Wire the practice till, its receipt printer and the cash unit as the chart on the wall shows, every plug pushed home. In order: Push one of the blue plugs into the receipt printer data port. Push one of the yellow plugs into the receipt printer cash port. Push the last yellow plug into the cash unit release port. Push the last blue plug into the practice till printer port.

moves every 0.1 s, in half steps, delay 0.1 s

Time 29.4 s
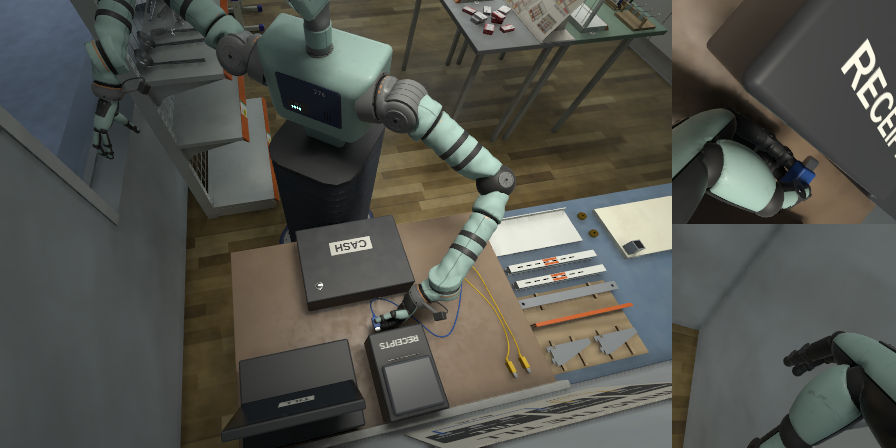C560 R362657403500600500455500411081t513490603i518589604m503590605e381590494 L530715299404500471496401514007t514472604i517452605m504454605e603662376

L501518497
hold
L501500502
hold
hold
L501496497498500501500
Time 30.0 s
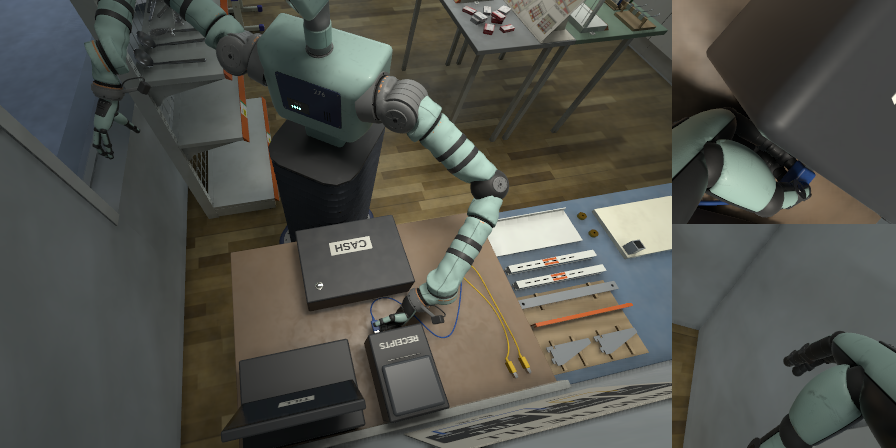C560 R362657403500600500455500411081t513490603i518589604m503590605e381590494 L530718299404500471496401514007t514472604i517452605m504454605e602665376

L502496495496502502500
L504496494
L504496494
L502496495502498499500
L501494493502496499500t500484495m500507497
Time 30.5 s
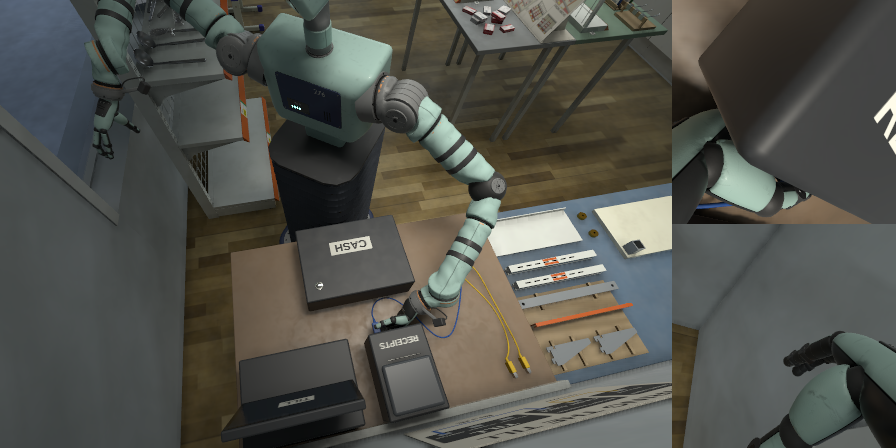C560 R362657403500600500455500411081t513490603i518589604m503590605e381591494 L531717297404499471496401515007t514472604i517452605m504454605e601666375

hold
hold
hold
L503496496500498500500t502477490i500513494m500511494
L503494496t503471486i499517492m500513493
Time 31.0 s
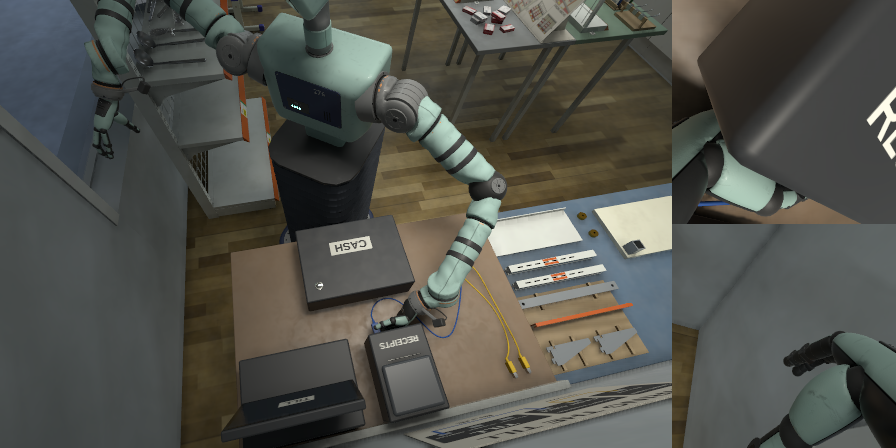C560 R362657403500600500455500411081t513490603i518589604m503590605e381591494 L531717297405500470496401514006t513472605i518452605m504453605e601665375

L502494495501498502500t503470485
L501492493503496501500i498517492
L504492489503496501500m503512494
L505492487501496502500
L506492484
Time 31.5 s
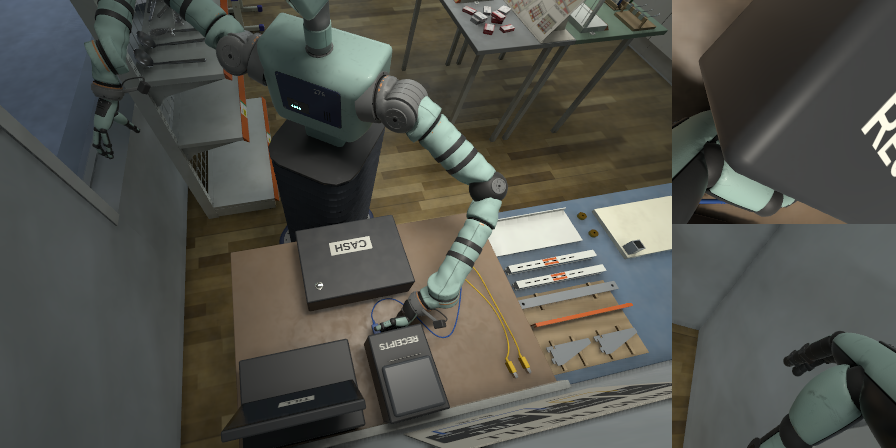C560 R362657403500600500455500411081t513490603i518589604m503590605e381591494 L531717295405500468496401512006t513471604i518452605m507453605e601665374

L507492481t504471486i499518492m498516491
Lm497517490
hold
Li500519491m500516491
L500494491t506471486m500515492
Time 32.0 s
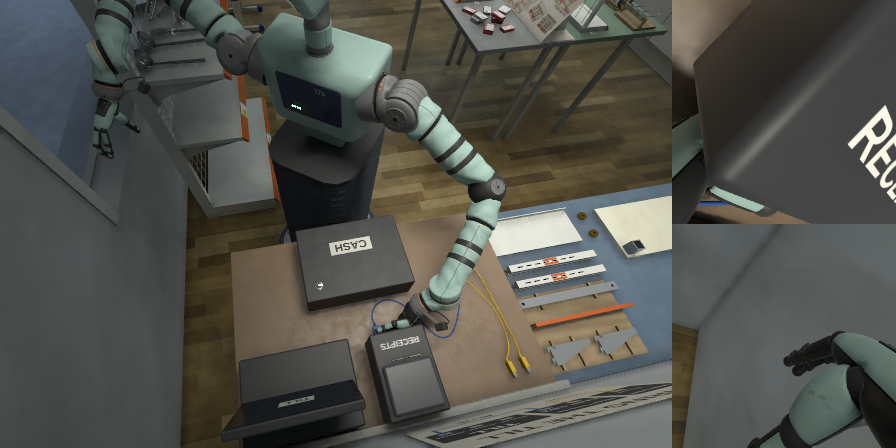C560 R362657403500600500455500411081t513490603i518589604m503590605e381591494 L532717294405500468496401512006t512471604i516451605m503453605e600665374

hold
Lt505470484m501512494
hold
hold
hold
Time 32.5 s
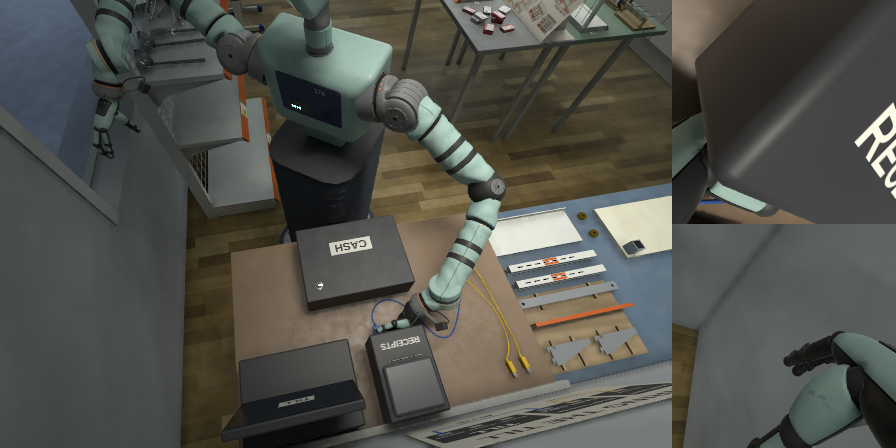C560 R362657403500600500455500411081t513490603i518589604m503590605e381591494 L532717294405500468496401511006t512471604i519452605m502453605e600665374

hold
L501494493495504498500
L500496496493506499500t503477490i498515494m502509496
L500498496493504499500t501492498i499505499m501503499
Lt499500500i500499500m500499500
L498496496498502501500t500501500i501498500m499498500
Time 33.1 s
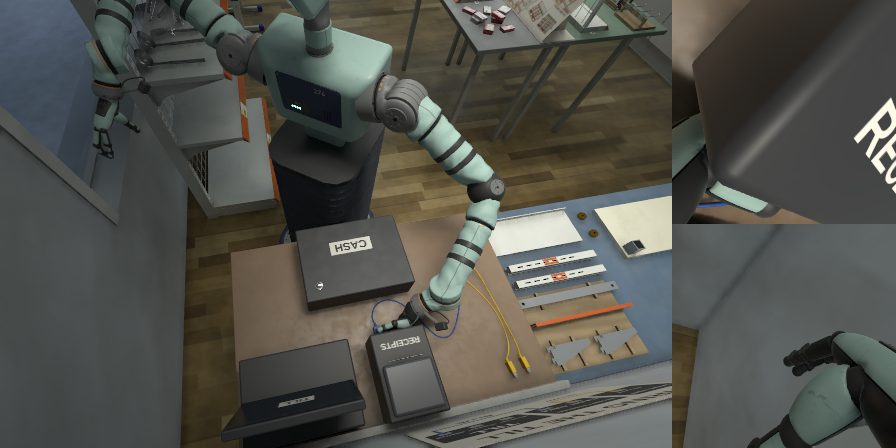C560 R362657403500600500455500411081t513490603i518589604m503590605e381591494 L532717294405500470496401515007t513472604i518452605m502453606e600666374

Lt500501500i501497500m499498500
Lt500501500i501497500m499498500
Lt500505500i501493500m500493500
Lt500507500i501489500m501491500
Lt500505500i500488500
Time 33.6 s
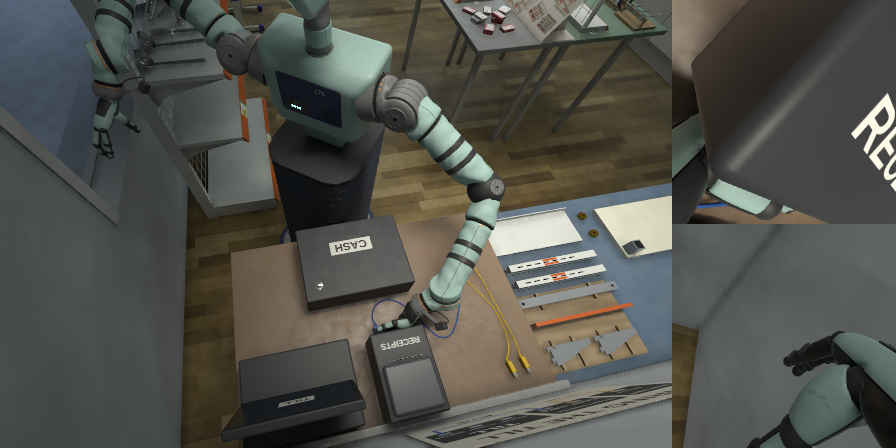C560 R362657403500600500455500411081t513490603i518589604m503590605e381591494 L531717295404499470496401515019t512478605i518447605m502446605e600666374

Lt500502500i500488500m501495500
Li500489500m501496500
Lm501496500
L505502496m502495500
L514502502i501495501
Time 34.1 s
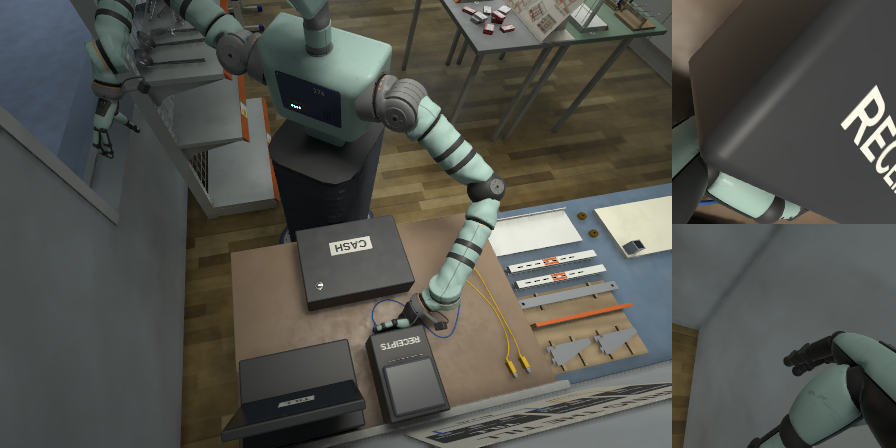C560 R362657403500600500455500411081t513490603i518589604m503590605e381591494 L531716295404499471496401515025t512479605i517439605m504444605e600666374

L528502511m502494500
L539494526i501498501
L543480539i501500500
L528452549i500505500m500495501
L508428554i500507500m499501501
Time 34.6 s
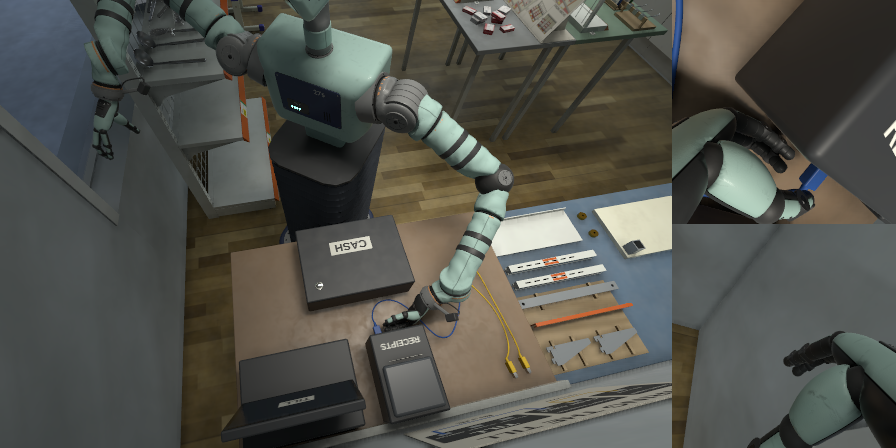C560 R363657402500600500455500411081t513490603i518589604m503590605e381590494 L539712302405499470496401515029t512479605i518437605m505439605e608659381

L497424555m498503501
L495430549
L496444538m499502500
L498458528
L499476516
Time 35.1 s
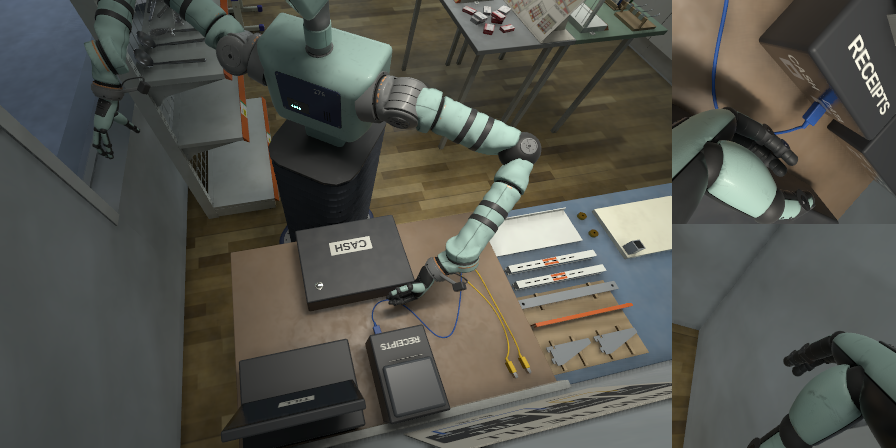C560 R362657403500600500455500411081t513490603i518589604m503590605e381591494 L539696313404500470496401515024t512479605i518442606m503442606e615642388

hold
hold
L498496501500500500500
L499496503
hold
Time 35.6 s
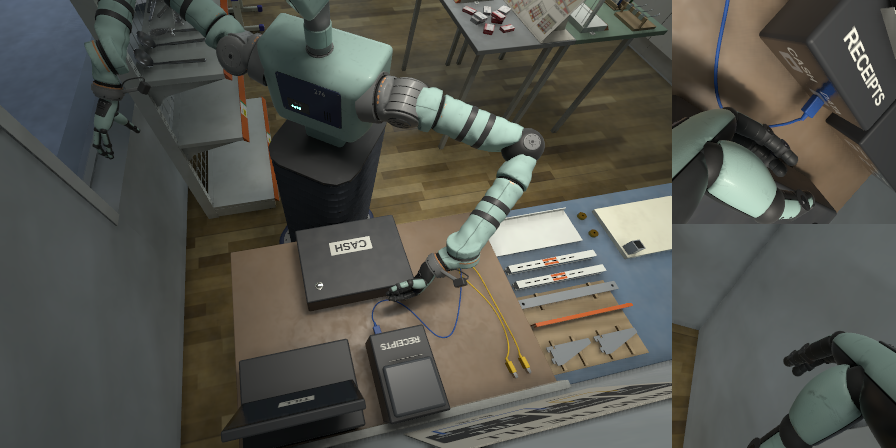C560 R362657403500600500455500411081t513490603i518589604m503590605e381591494 L539695314404499471496401515024t512479605i518442606m503442606e615641388

L501500502
L501512493503500501500
L503526483505498502500
L503538474508496503500
L504548467510494502500
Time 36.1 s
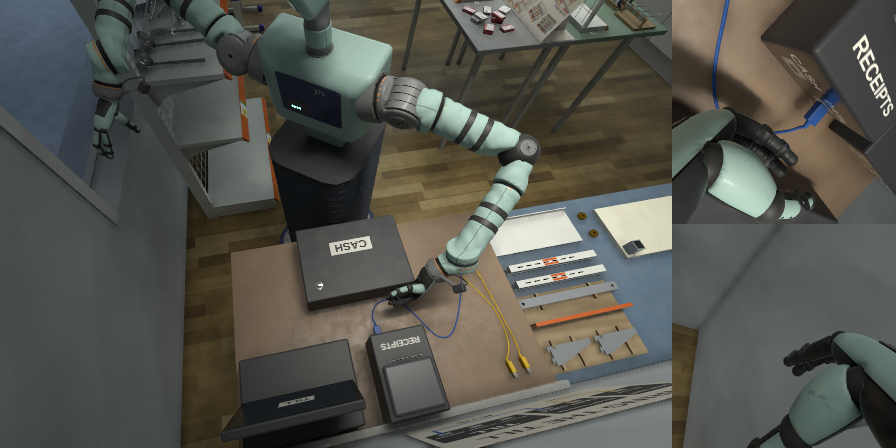C560 R362657403500600500455500411081t513490603i518589604m503590605e381591494 L539701310405499469498401511024t512479605i518442606m503442606e613647385

L506552466512494501500
L502552468512494503500
L494548465511494504500
L487542464507496501500
L475524470504496500500
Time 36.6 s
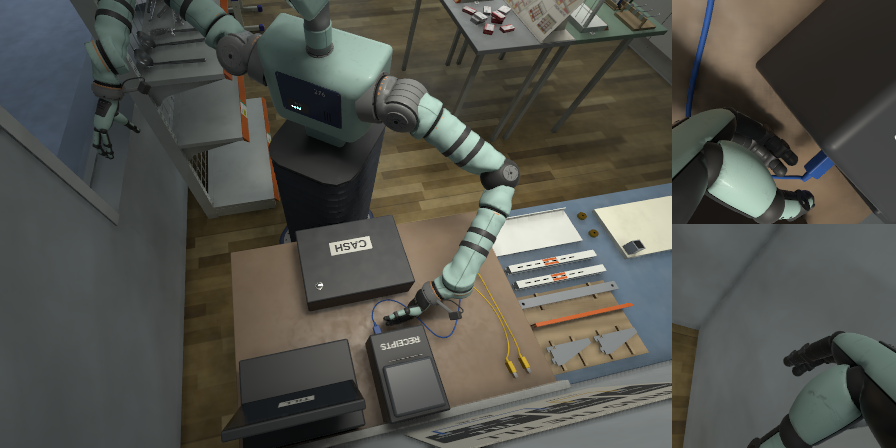C560 R363657403500600500455500411081t513490603i518589604m503590605e381591494 L538715299406499466500400501024t512479605i518442606m503442606e605661378

L466506476
L473498486
L483496493
hold
hold
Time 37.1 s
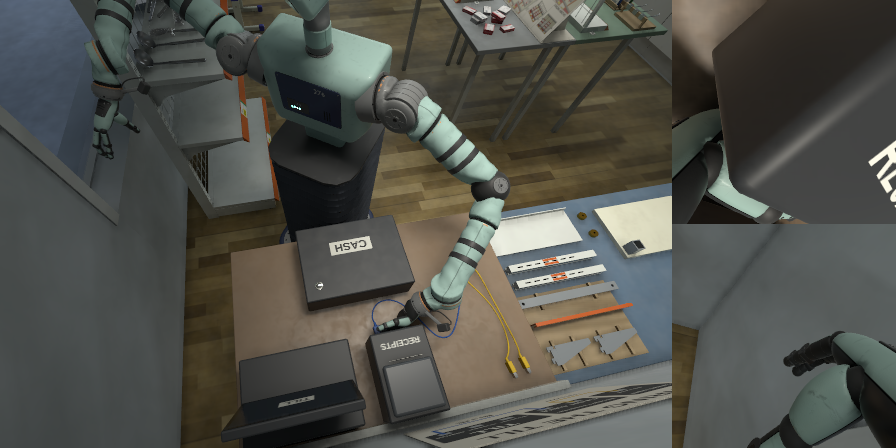C560 R362657403500600500455500411081t513490603i518589604m503590605e381590494 L532716295407500464500400500024t512479605i518442606m503442606e601663373

L501496502
Lt500497500i500504500m500504500
Lt500495500i500506500m500506500
Lt500495500i500506500m500506500
Lt500495500i500506500m500506500
Lt500495500i500501500m500501500
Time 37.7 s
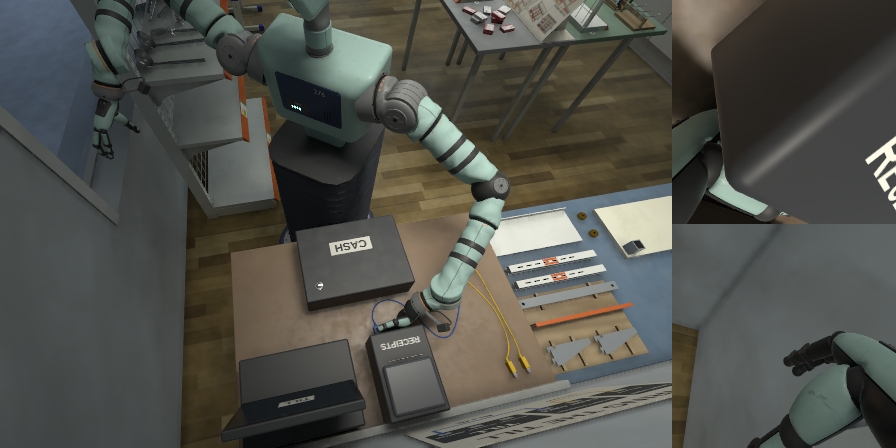C560 R362657403500600500455500411081t513490603i518589604m503590605e381590494 L532716295407500464500400500015t513475605i518447606m503447606e601663373

Lt500495500m500500499
Lt500495500
Lt500495499
Lt500494498i499507498m501504499
Lt502483493i499515495m501508497
Lt503473486i499521491m501512495
Lt504471484i499522490
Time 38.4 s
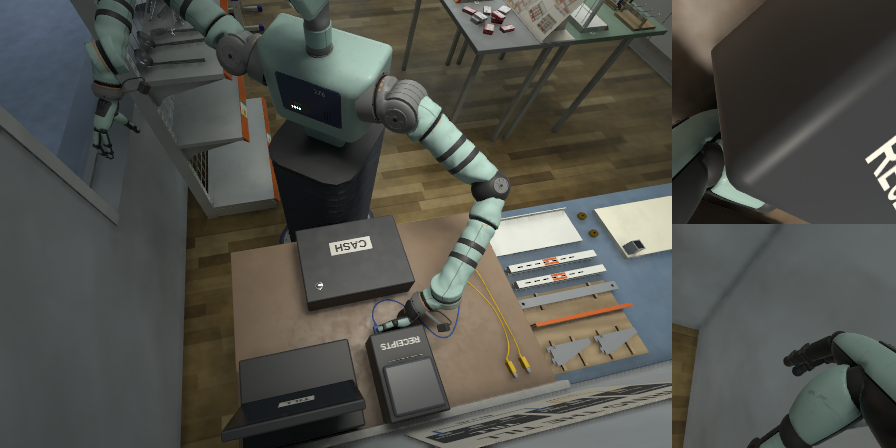C560 R362657403500600500455500411081t513490603i518589604m503590605e381590494 L532716295407500464500400500007t513469604i518449606m504449605e601663373

Lt504471484m500511495
hold
hold
hold
L504498503
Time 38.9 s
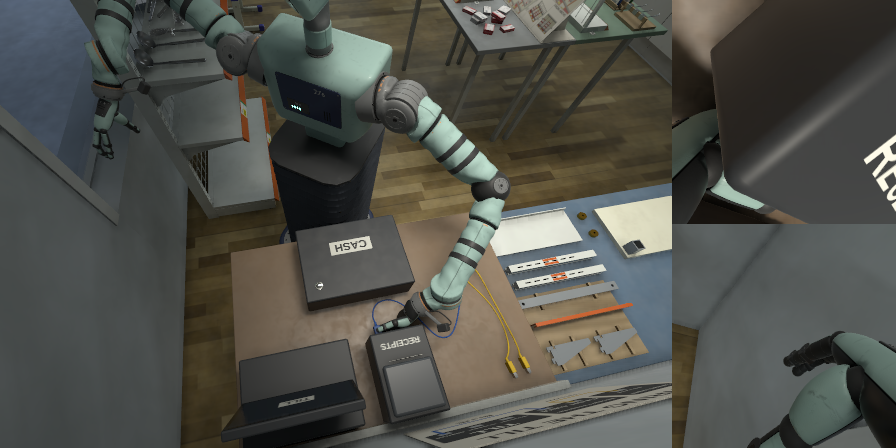C560 R362657403500600500455500411081t513490603i518589604m503590605e381590494 L532716295407500464500400500006t513468604i516449605m503450605e601663373

L504496500502500499500
L503496496
L503494492503500501500
L504494489
L504494489501500502500
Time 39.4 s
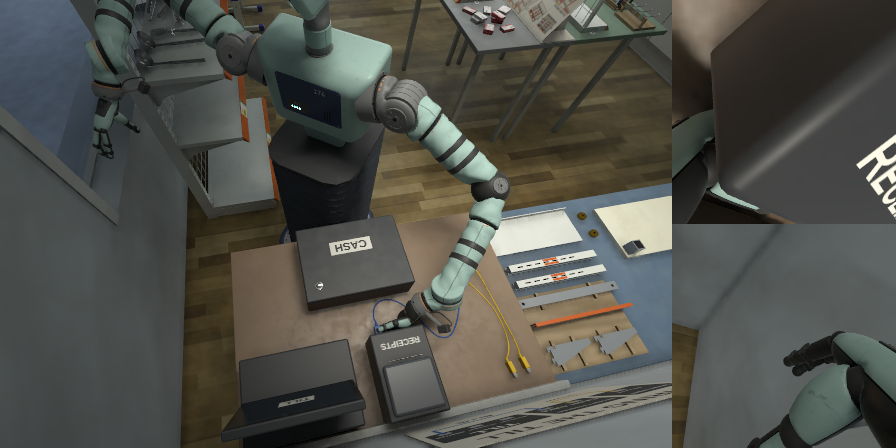C560 R362657403500600500455500411081t513490603i518589604m503590605e381591494 L532716295406501465500400498006t512468604i516449605m503450605e601663372

L505494487501500502500
hold
hold
L504492489
hold
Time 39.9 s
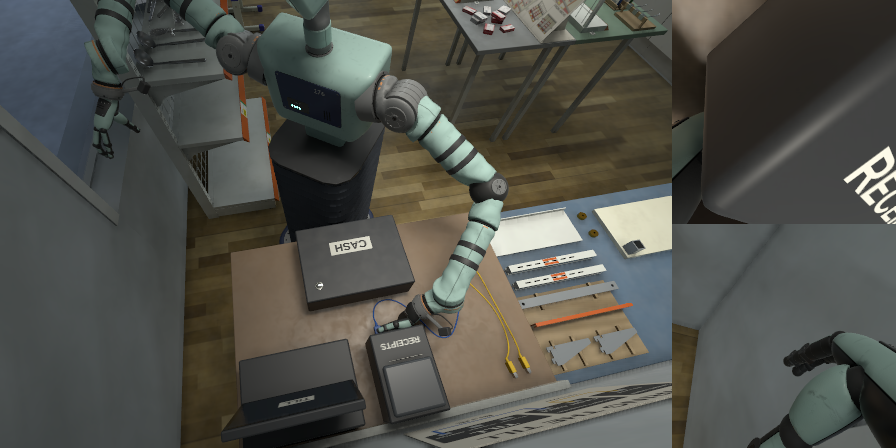C560 R362657403500600500455500411081t513490603i518589604m503590605e381591494 L532716294406501466500400497006t510467603i516449606m503448605e600663372

hold
L502496495496496500500
L502498499493496499500t506479491i501518493m501510496
L502498499t502492498i501506498m500503499
Lt499500500i499499500m500499500
Lt499500499i499498500m500498500
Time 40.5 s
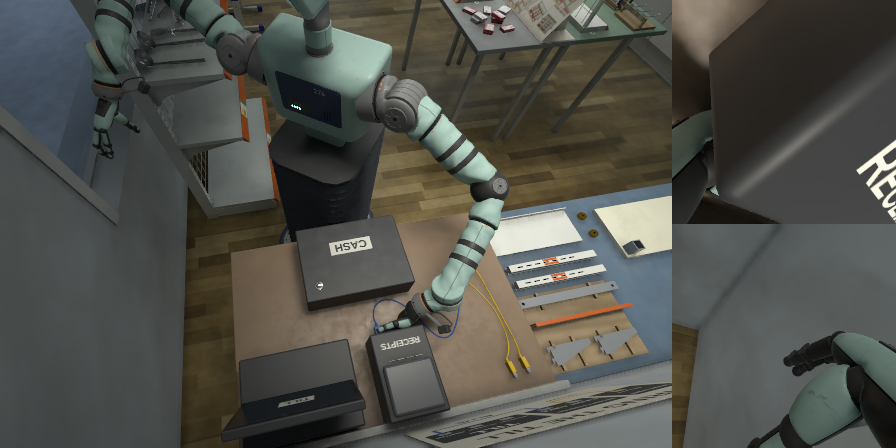C560 R362657403500600500455500411081t513490603i518589604m503590605e381591494 L532717294407500464500400500008t510469604i516449606m503448605e601663373

Lt500501499i499498500m500498500
Lt501501499i500498500m500497500
L501496502t501506500i500495500m500495500
Lt502509501i501495500
Lt502508501i501497500m500498500
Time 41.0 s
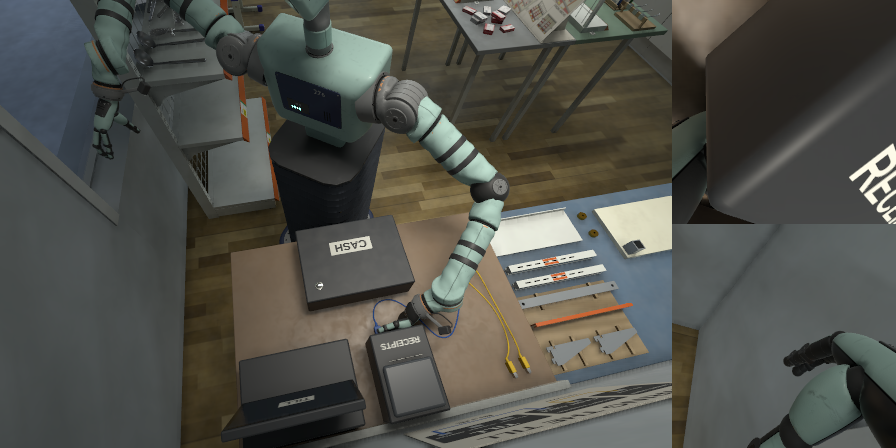C560 R362657403500600500455500411081t513490603i518589604m503590605e381590494 L533716294407500464500400500019t510475604i516443606m503443605e601663373

Lt502504501i501499500
L502496504i501500500
L511496508
L521496516t501500500
L534490528
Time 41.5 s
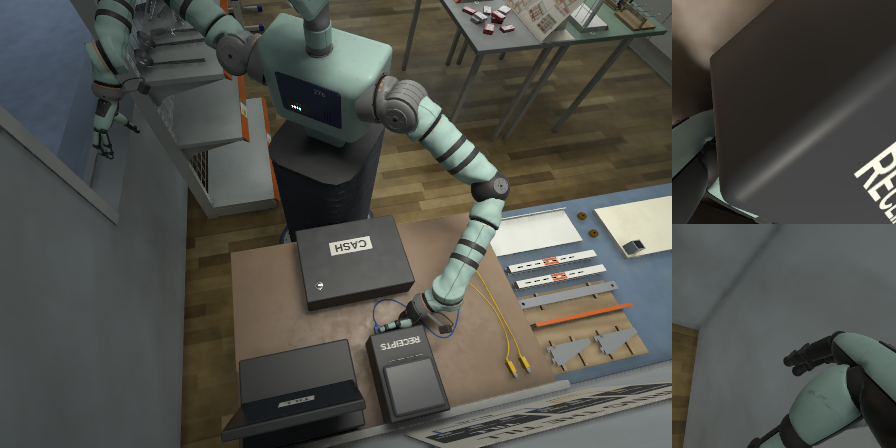C560 R362657403500600500455500411081t513490603i518589604m503590605e381590494 L535716296407500464500400500024t512479605i517442606m503442605e602662374

L538478537
L525452539
L510428540
L503424539e528438526
L499430534e521450525
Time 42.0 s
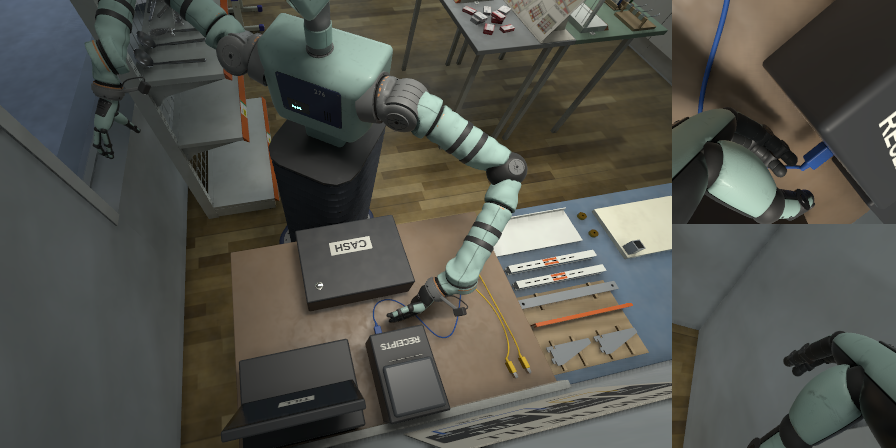C560 R363657403500600500455500411081t513490603i518589604m503590605e381590494 L541703306407501464499400500024t513479605i517442606m503442605e612648383

L500444527e516458519
Re496508502 L499458521e510476517
L499476512
L500490504
hold
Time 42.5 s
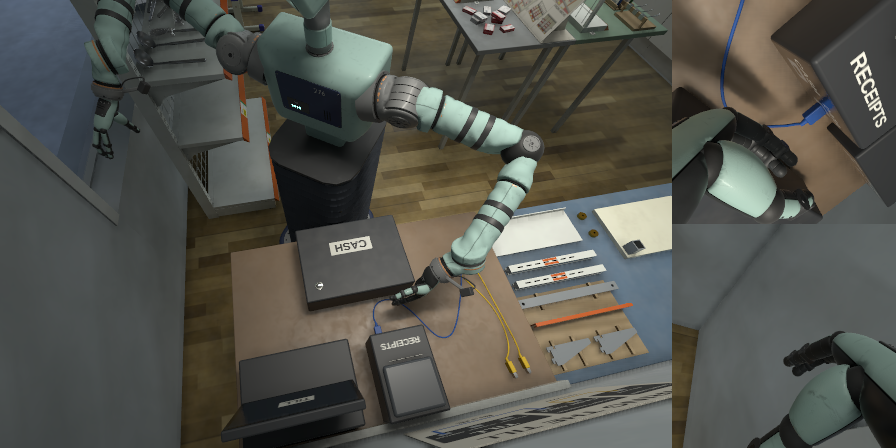C560 R362657403500600500455500411081t513490603i518589604m503590605e380591494 L541694310407500464500400500024t513479605i517442606m503442605e614642386

L501496502
hold
hold
Le499524507
Le499544516
Le497550517
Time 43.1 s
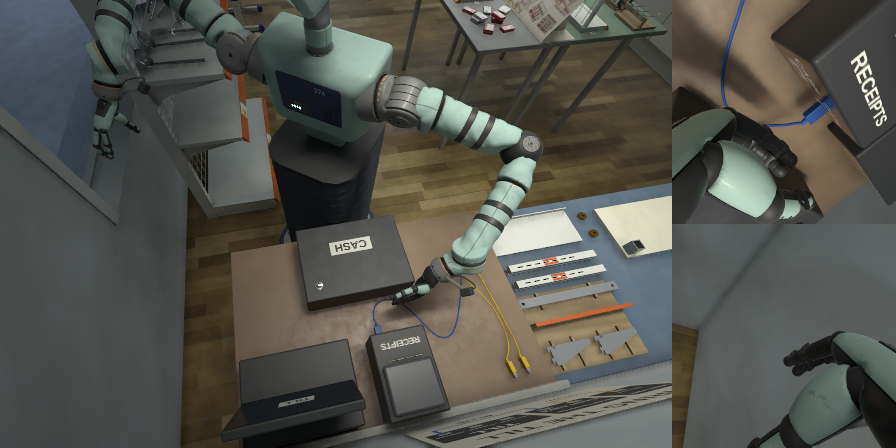C560 R362657403500600500455500411081t513490603i518589604m503590605e380591494 L541694310407500464500400500024t513479605i517442606m503442605e614646388

L508492498500500496500t500501500i500499500m501499500e498526510
L521484492503500488500e502482495
L534480488504498480500
L544478485506496475500t500501500m500499500
L549474483506496471500
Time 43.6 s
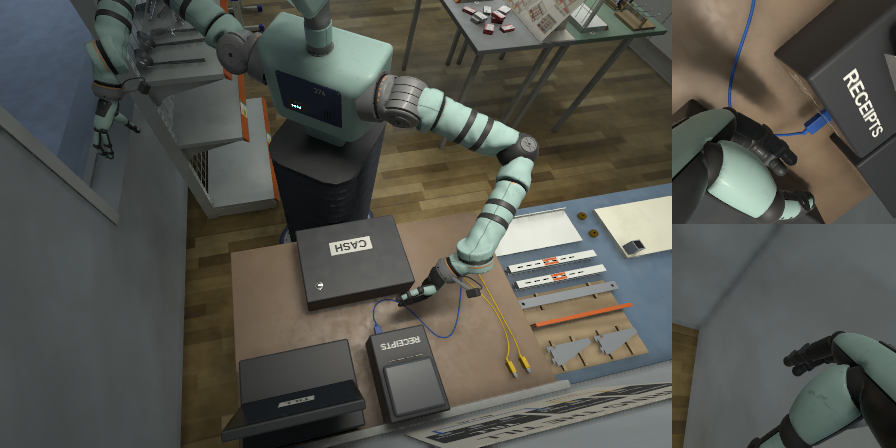C560 R363657403500600500455500411081t513490603i518589604m503590605e380591494 L547692308408511463489401498025t513480605i517441606m504442605e615640387

L555476480506496466500
L557484479507496463500
L557494479507496463500
L557504479508496465500
L555512480508496465500
